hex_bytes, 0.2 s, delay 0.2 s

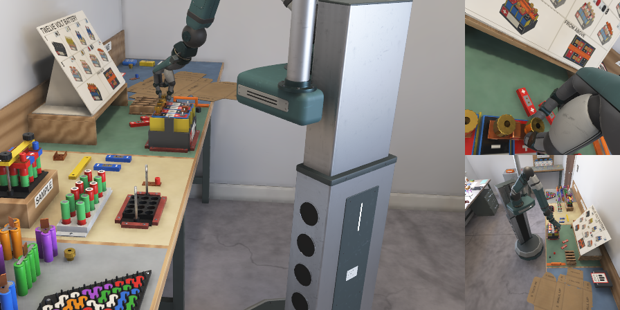R -206 478 1692, 0 100 0, -81 0 59, 8, tips 14 30 124, 17 60 125, 6 45 69. Base. Camera 1431, 1 37 93, 100 -4 0

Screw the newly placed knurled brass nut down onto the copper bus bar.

800800800800800800D687F27D480080B82A801800800800800800800
